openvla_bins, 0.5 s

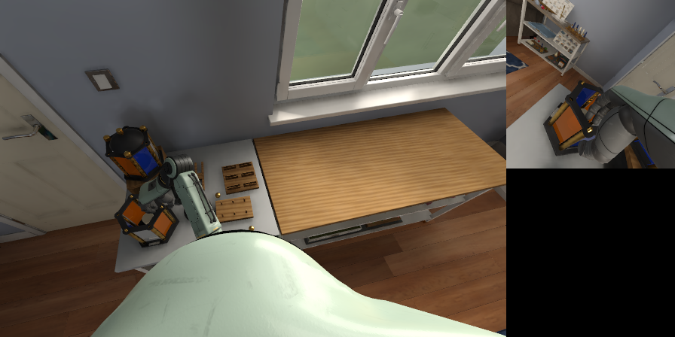R -362 152 812, -4 56 83, -98 12 -13, 45, tips 19 24 149, 30 88 150, 8 89 150, -13 50 75. Base. Camera 1667, 0 -57 -82

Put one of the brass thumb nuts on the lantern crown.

128 112 105 128 128 128 97 128 128 128 128 128 128 128 127 128 128 127 129 128 128 128
